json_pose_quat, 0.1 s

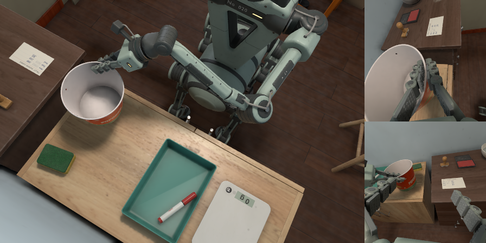R 409 -431 294, 88 14 -45, -4 -93 -37, 116. L 564 -271 176, 35 -70 -62, -93 -32 -17, 5. Camera 877 129 959, -34 -13 -93, -50 87 6
{"right": {"position": [0.409, -0.431, 0.294], "rotation": [0.153, -0.844, 0.116, -0.501], "gripper": 0.116}, "left": {"position": [0.564, -0.271, 0.176], "rotation": [0.188, 0.709, -0.552, 0.396], "gripper": 0.005}}

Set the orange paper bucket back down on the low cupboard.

{"right": {"position": [0.410, -0.430, 0.294]}, "left": {"position": [0.564, -0.282, 0.139], "rotation": [0.171, 0.691, -0.570, 0.411], "gripper": 0.000}}
